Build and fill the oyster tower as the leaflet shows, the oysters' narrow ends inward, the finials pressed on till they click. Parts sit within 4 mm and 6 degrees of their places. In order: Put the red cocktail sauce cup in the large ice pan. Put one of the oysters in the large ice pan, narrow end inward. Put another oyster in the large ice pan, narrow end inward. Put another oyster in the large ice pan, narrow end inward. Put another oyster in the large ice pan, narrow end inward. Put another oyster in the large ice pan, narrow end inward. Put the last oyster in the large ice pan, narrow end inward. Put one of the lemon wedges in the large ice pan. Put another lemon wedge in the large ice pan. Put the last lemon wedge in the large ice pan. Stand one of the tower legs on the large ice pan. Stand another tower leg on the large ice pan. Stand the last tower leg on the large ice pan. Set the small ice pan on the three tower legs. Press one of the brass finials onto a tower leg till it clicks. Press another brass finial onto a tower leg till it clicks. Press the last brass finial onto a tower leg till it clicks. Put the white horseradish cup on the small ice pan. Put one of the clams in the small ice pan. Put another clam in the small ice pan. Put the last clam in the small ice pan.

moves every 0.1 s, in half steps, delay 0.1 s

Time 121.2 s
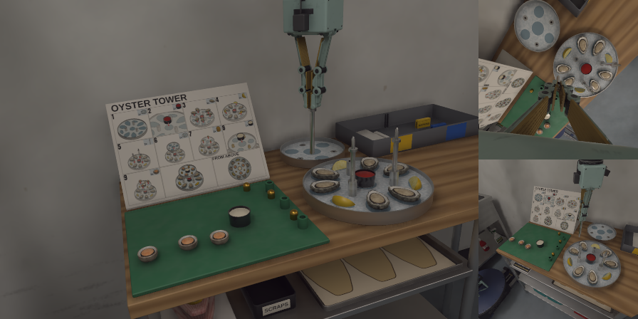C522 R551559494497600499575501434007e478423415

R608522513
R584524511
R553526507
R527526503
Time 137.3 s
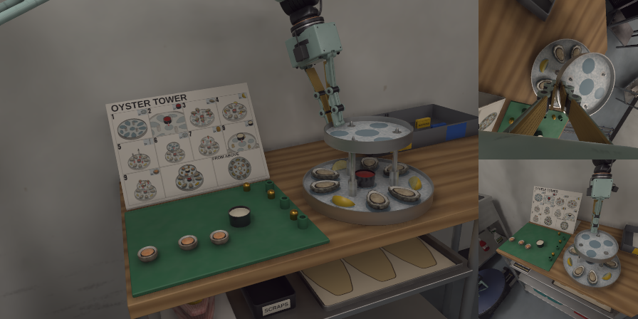C522 R563576502521593470557463426010e479457437

hold
R499502498499500503517
hold
hold
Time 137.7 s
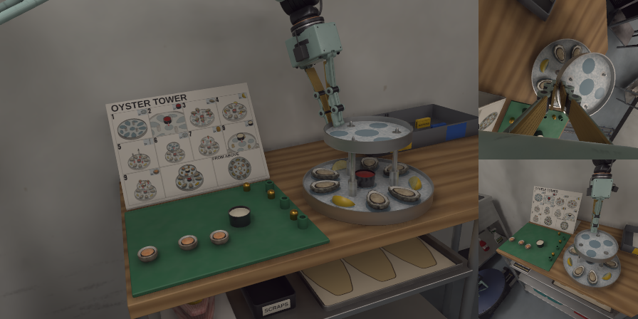C522 R563576502520593471558464426014e479457437

hold
R500500500499500498500
hold
R498492501
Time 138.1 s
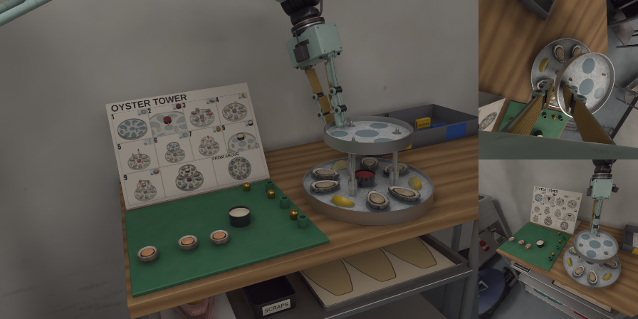C522 R563576501521593470557464427027e479458437

R499478503
R497450499500502500500
R499416496501504502500
R490398484503512503500
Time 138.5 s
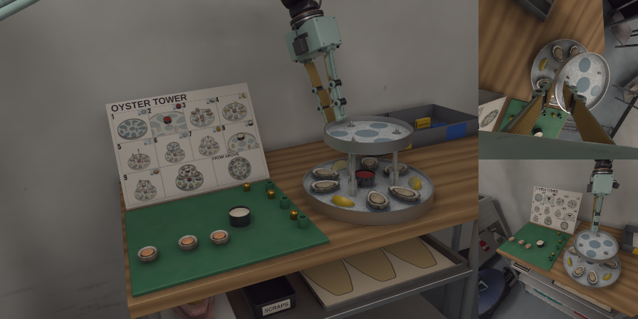C522 R562570501521593470557463426027e478455437

R479400469506524504500
R465430449508538506500
R453466432511552507500
R446508419515562507500
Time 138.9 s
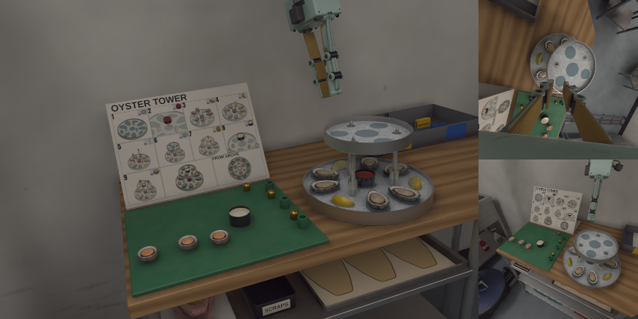C522 R556552492512595473537470412027e476436427

R441536417517566507500
R440558415517566507500
R442572419517564505500
R445582422518562502500
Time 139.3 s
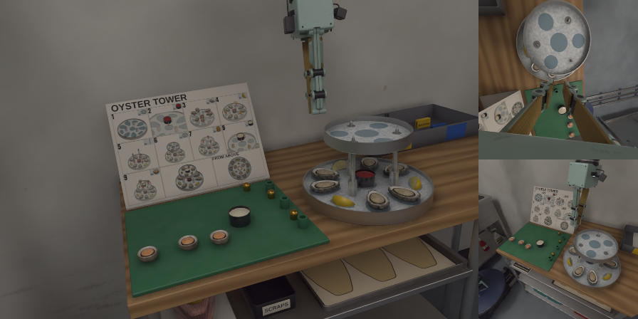C522 R546560477501598481500481402027e476423417

R448588423517560500500
R451594426514558497500
R452598430513556495500
R455596437511548496500
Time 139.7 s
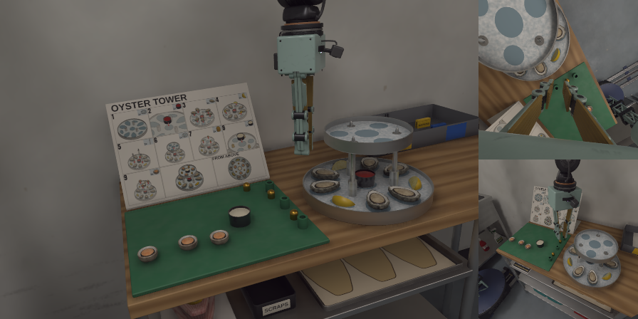C522 R534582460498600494454494411027e478413406

R464588447509540497500
R475576464506528498500
R484558478504516499500
R492538490502508499500
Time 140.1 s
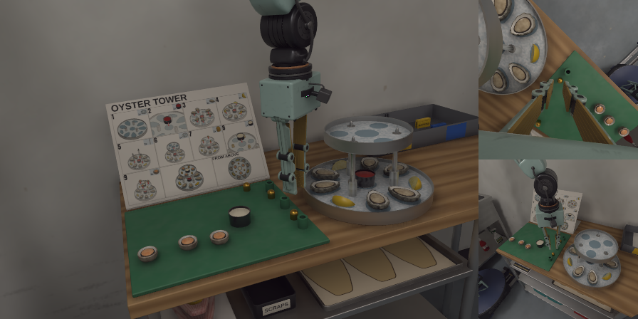C522 R529597452500600500437500423027e480415405

R499520496
R500508500
hold
hold
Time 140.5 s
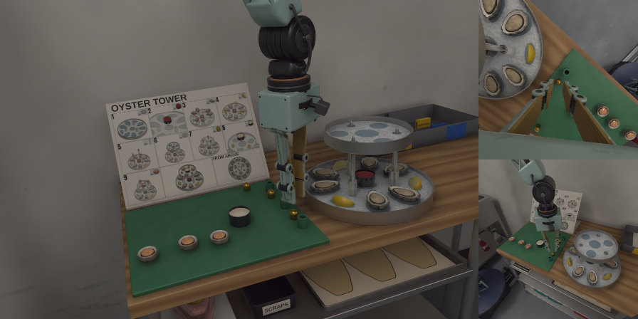C522 R528601451500600501435500424027e482417406

hold
hold
R500502500
R499502498
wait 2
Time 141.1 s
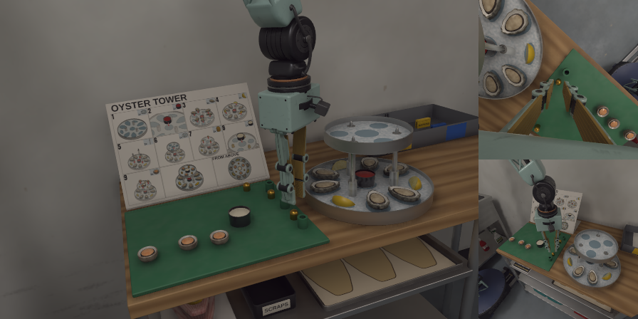C522 R528601451500600500435500424027e482418406

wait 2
R500512500500500500505
R500524500
R500540500
R500546500
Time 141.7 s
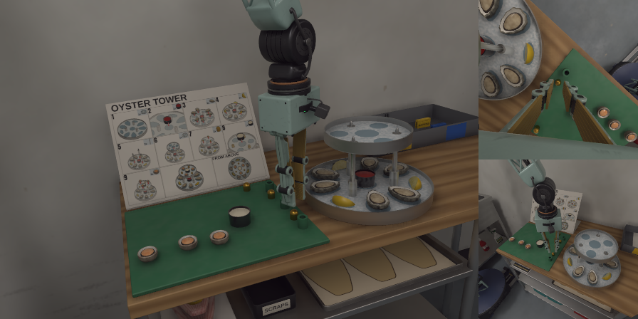C522 R528603451500600500435500424029e483419407

R500542500
R500530500
R500512500499500498500
R500506500
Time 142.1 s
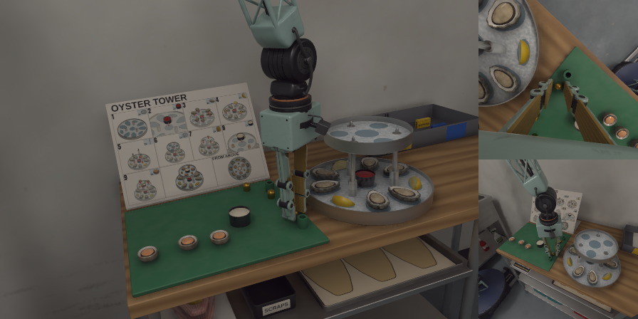C522 R528612451500600500435500424032e486425409

hold
hold
hold
R500500500500500500468
hold
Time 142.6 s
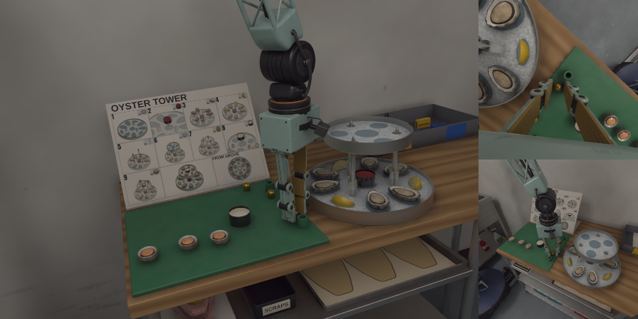C522 R528612451500600500435500424032e486426410

hold
hold
hold
hold
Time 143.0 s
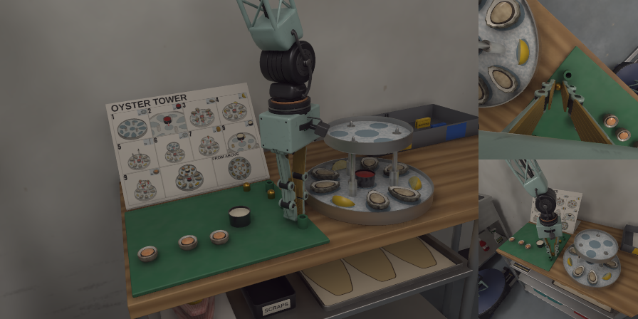C522 R528612451500600500435500424018e486426410

R500496500
R500486500
R500468500
R502436499
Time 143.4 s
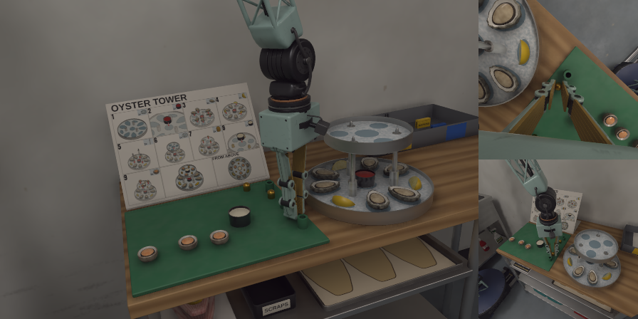C522 R528611451500600500435500424018e486425410

R507406502500498500500
R517382505499496503500
R529374511499494503500
R548378517499490503500
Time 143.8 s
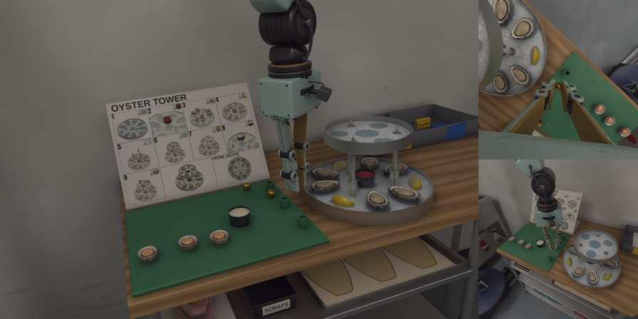C522 R531587452501600500437501422018e478410401

R566386526498486501500
R586402533498480501500
R600418537498478501500
R615442542500476500500
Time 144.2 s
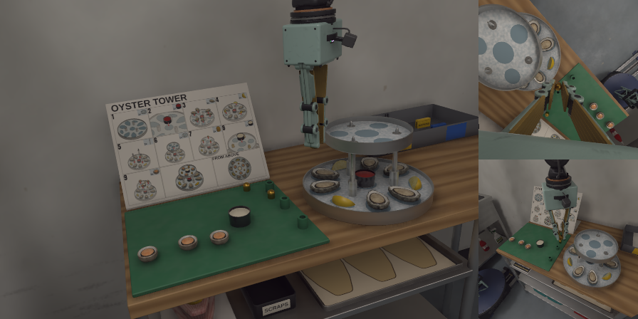C522 R545568457499600499446499416018e478406397

R624460545502474499500
R627480547503472497500
R629492548502472495500
R627508547502472495500
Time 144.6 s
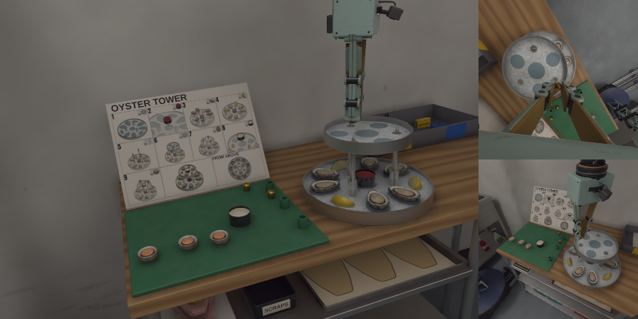C522 R569560466498600499463498407018e489419400

R619518543502474495500
R597524536504478494500
R576524529504484494500
R546526518504490494500
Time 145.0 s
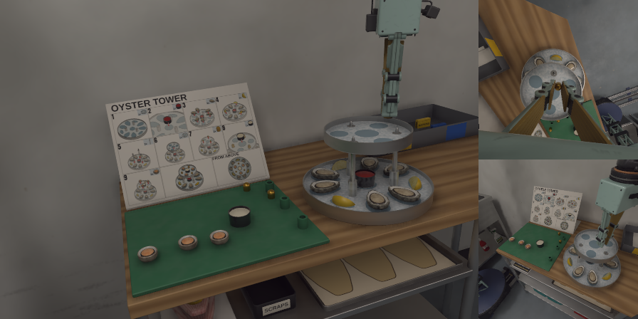C522 R591562475498600499479498402018e502441405

R525528510
R508520504
R503510503
hold
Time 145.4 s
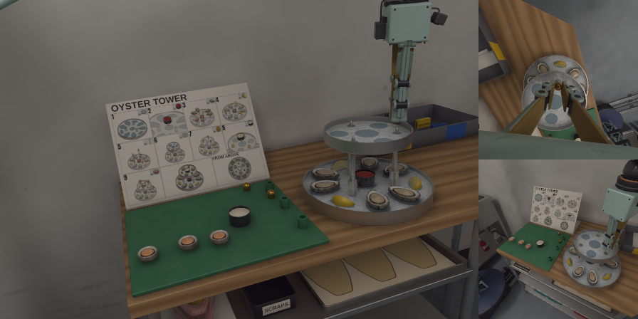C522 R595567476500600500482500402018e506449406

hold
R500502500
hold
hold
hold
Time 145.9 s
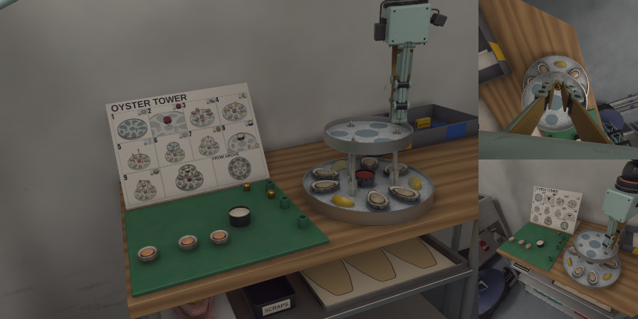C522 R596567477500600500482500402018e506449407

R500506500
R500512500
R500518500
R500518500
R500516500
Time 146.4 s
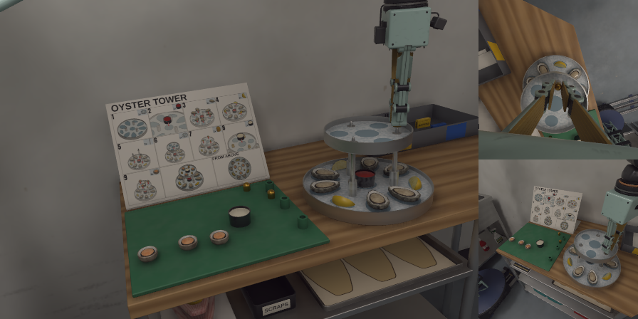C522 R595569477500600500482500402018e506450407

R500516500
R500516500
R500516500
R500516500
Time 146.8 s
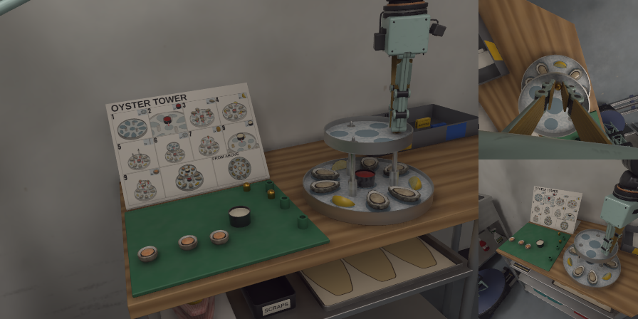C522 R596573477500600500482500402018e507452407

R500518500
R500522500
R500526500
hold
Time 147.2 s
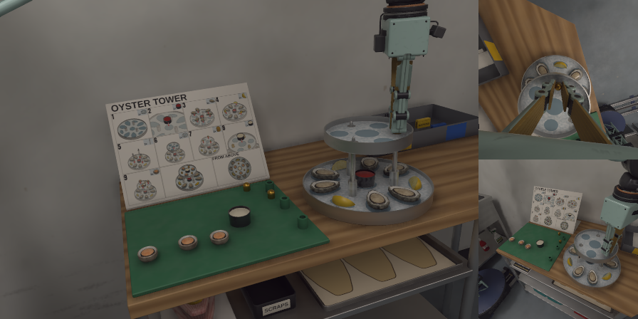C522 R596573477501600500482500402018e507452407

hold
R497516499
R497506499
hold
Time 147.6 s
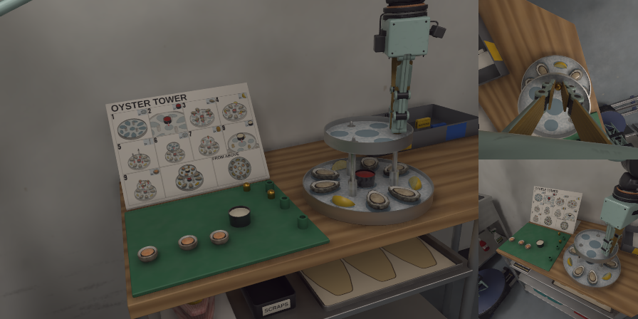C522 R596573477501600500482501402018e507452407

hold
R500500500500500500500
hold
hold
hold
R500500500500500500514
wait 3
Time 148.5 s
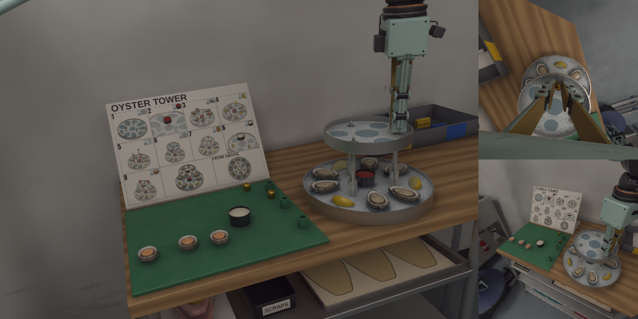C522 R596573477501600501482501402018e507451407

hold
hold
hold
hold
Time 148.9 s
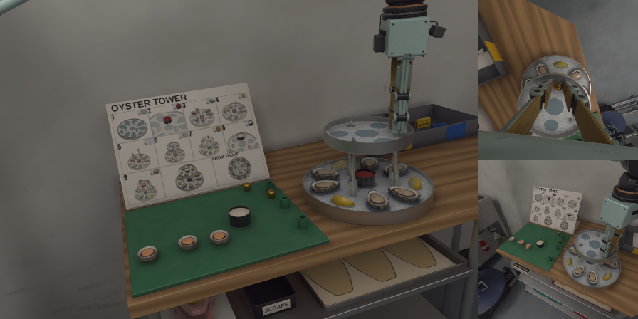C522 R596573477501600501482501402032e507451407

hold
R500492500498500501500
R498478501
R494448500
R485418501500504500500
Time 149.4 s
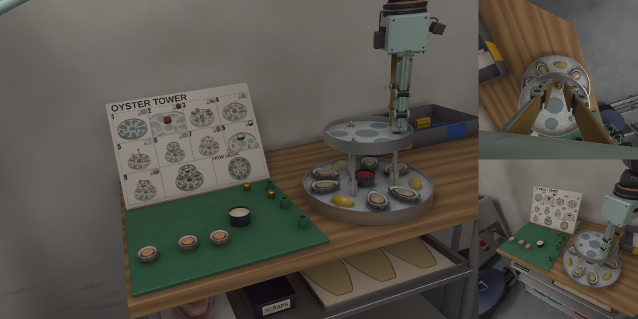C522 R595570477501600500482500402032e506451407

R463400502500514500500
R436406504501522502500
R406432503499530503500
R387460504499538503500
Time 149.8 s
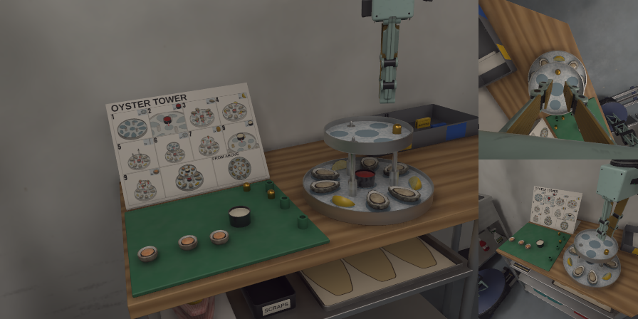C522 R586552477501600501471501404032e499436405

R375496506499542503500
R372518505499544503500
R374540504497542503500
R379554506498540505500
